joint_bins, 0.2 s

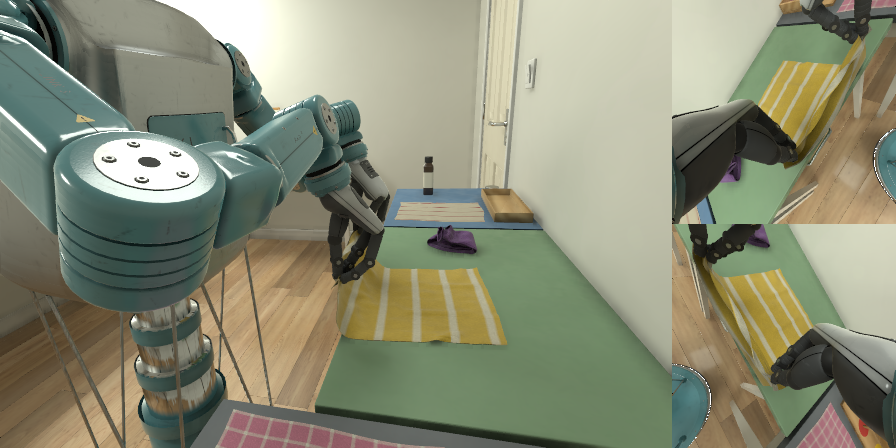R joints 65 23 -80 118 45 -93 65, 370 -27 891, -28 -11 -95, 88 37 -30, 0, tips 15 39 125, 23 49 125, 3 47 125. L joints 22 35 -29 135 33 -103 30, 362 181 892, -24 8 -97, -91 32 25, 0, tips 14 -37 126, 20 -49 125, 5 -48 126. Torso joints 316. Base. Camera 493 -528 1132, -24 92 -30, 97 24 -6

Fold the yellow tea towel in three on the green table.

130 117 132 94 134 135 117 0 128 128 128 128 128 128 128 128 128 126 126 130 115 113 140 135 0 128 128 128 128 128 128 128 128 128 128 128 128 128
